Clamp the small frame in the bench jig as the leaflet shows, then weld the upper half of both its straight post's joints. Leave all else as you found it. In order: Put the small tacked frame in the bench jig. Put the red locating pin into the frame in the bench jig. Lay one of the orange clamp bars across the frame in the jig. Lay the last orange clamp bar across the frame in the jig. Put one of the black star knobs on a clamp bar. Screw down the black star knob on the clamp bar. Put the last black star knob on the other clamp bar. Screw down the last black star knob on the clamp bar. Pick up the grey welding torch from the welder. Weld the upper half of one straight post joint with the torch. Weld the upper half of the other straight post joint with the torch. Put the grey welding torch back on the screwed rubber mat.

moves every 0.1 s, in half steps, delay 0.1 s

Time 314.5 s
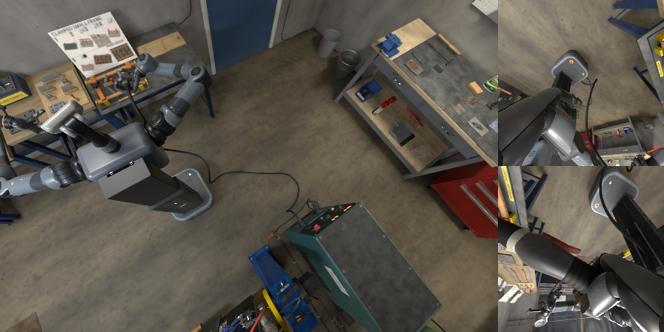C573 R336724431407484466503586449000t516537620i523545622m506544620r487548621e459692416 L257734384591504541488407536071t517513622i529395624m506456574r487459566e247720294

L502500502500502500500 B500500447
R500498502 B500500441
B500500435
B500500430
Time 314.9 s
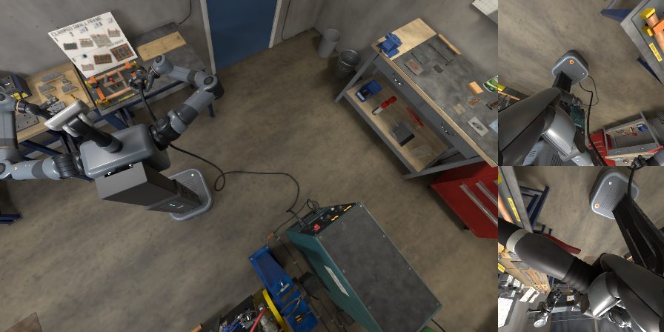C573 R356724437403484482495586450000t516537620i523545622m506544620r487548621e476692399 L271734403597504524494408538071t517513622i529395624m506456574r487459566e245721318

B500500426
L504498498 B500500422
R500496498502502498500 B500500420
B500500419
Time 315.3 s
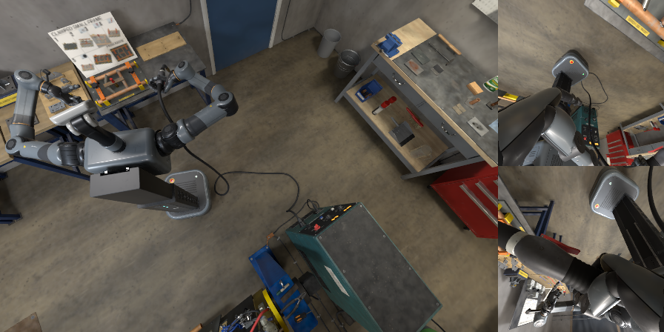C573 R385723438401484505483586452000t516537620i523545622m506544620r487548621e493691374 L294734424600504501503407538071t517513622i529395624m506456574r487459566e250721349

B500500418
B500500419
B500500421
R500496496 B500500424
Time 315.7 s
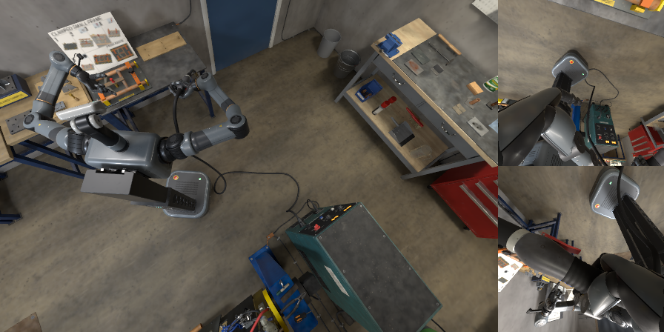C573 R414724432406484530472586458000t516537620i523545622m506544620r487548621e503691343 L323734441597504477513407536071t517513622i529395624m506456574r487459566e261721378

B500500427
B500500432
B500500438
B500500444
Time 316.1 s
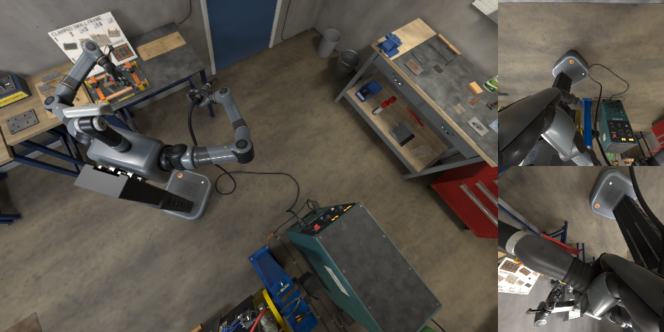C573 R439724421414484549464586465000t516537620i523545622m506544620r487548621e506691316 L352734450590504456520408532071t517513622i529395624m506456574r487459566e277721401

L496498498 B500500451
R494496501500500498500 B500500459
B500500467
L496500498 B500500475
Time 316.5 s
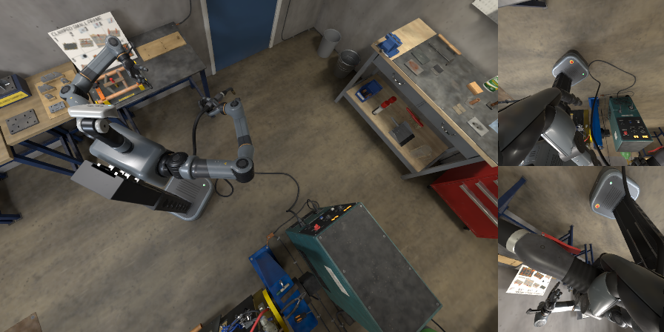C573 R453724411422483561459586471000t516537620i523545622m506544620r487548621e505692299 L371733452583504444524407529071t517513622i529395624m506456574r487459566e289721413

B500500484
R496496500 L494500499 B500500493
B501500498
B504500497
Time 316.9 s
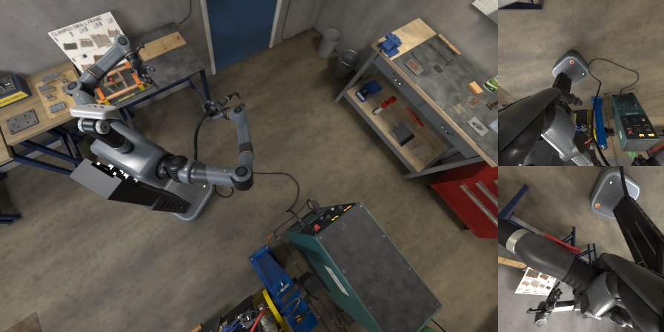C573 R457724408425483564457586473000t516537620i523545622m506544620r487548621e505692295 L376734452580504440526407528071t517513622i529395624m506456574r487459566e292721416

B508500494
B511500489
B515500486
B519499483
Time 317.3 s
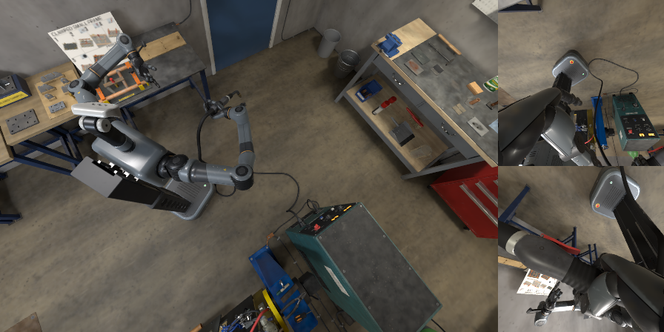C573 R460724409426483565457586474000t516537620i523545622m506544620r487548621e507692296 L381734455579504439526407527071t517513622i529395624m506456574r487459566e297721422

B523499480
R500496500 L502500500 B526499478
B529499477
B532499474
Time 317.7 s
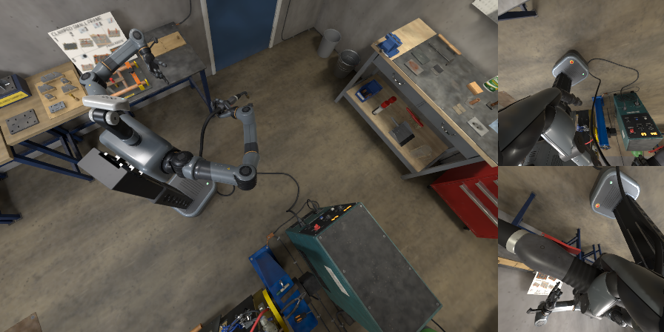C573 R472723412431483570455586476000t516537620i523545622m506544620r487548621e511692296 L396734463575504434528407526071t517513622i529395624m506456574r487459566e311721437

B535499470
R500496498 B539499467
B542498464
B545498461
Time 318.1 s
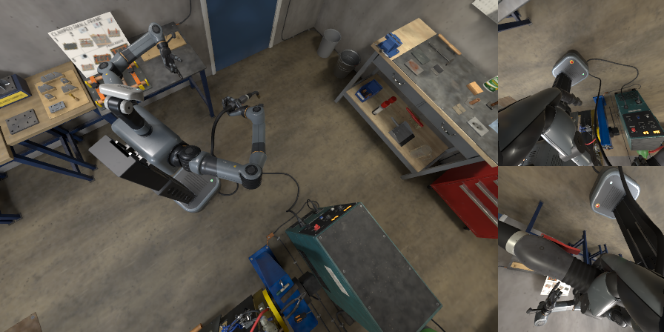C573 R489723416438483576453586481000t516537620i523545622m506544620r487548621e517692297 L418734474568504427530407523071t517513622i529395624m506456574r487459566e333721457

B547498459
B550498458
B553498455
L500498498 B555497453
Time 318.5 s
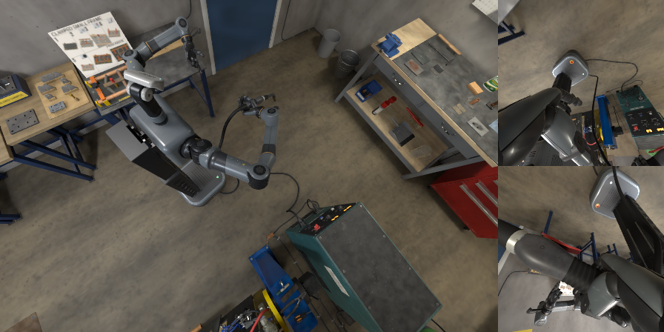C573 R514723418448483584451586487000t516537620i523545622m506544620r487548621e526692296 L451734485558504419533407519071t517513622i529395624m506456574r487459566e364721480

B557497450
B560497449
B562497448
B563497446
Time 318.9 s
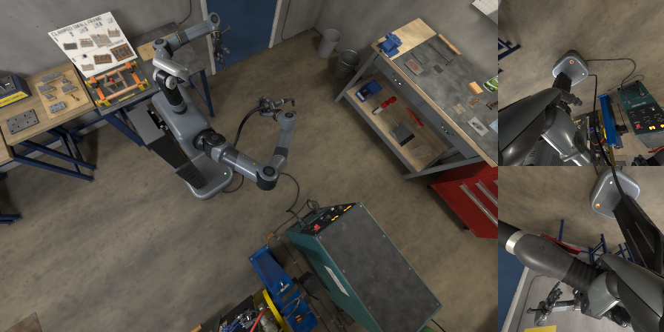C573 R543723417462483591450586495000t516537620i523545622m506544620r487548621e536692294 L491733493544504410535407513071t517513622i529395624m506456574r487459566e405721501

B565496444
B567496442
B568496442
B569496442
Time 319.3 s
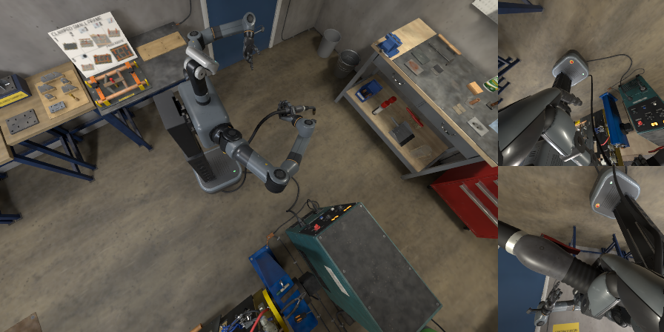C573 R575723410479483596450586504000t516537620i523545622m506544620r487548621e546692290 L537734494528504404537407507071t517513622i529395624m506456574r487459566e455721517

B570496440
B572495439
B572495438
B573495438
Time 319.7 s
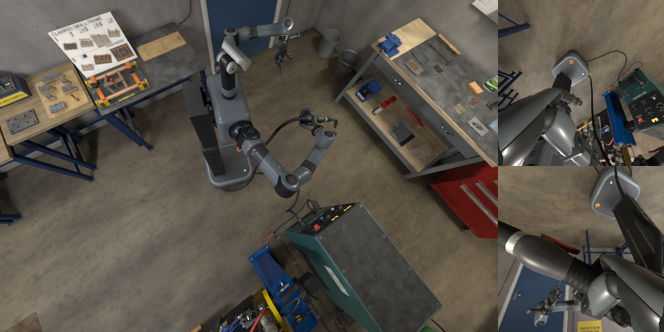C573 R607723396497483599451586513000t516537620i523545622m506544620r487548621e556692284 L586734486509504400538407500071t517513622i529395624m506456574r487459566e511721524

B573495439
B573495439
L498498498 B573495439
B573495439
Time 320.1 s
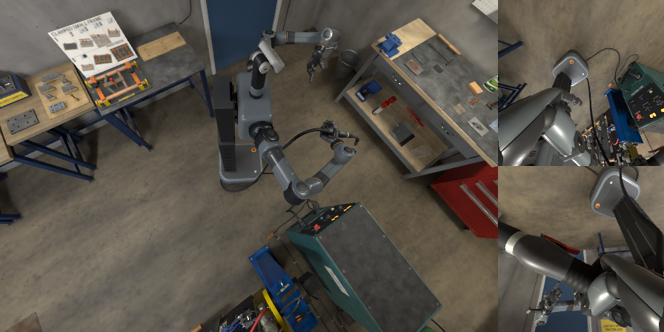C573 R637723376517483597455586523000t516537620i523545622m506544620r487548621e566692276 L634734468489504401537407492071t517513622i529395624m506456574r487459566e568721520

B572495439
B572495440
B571496442
B570496444
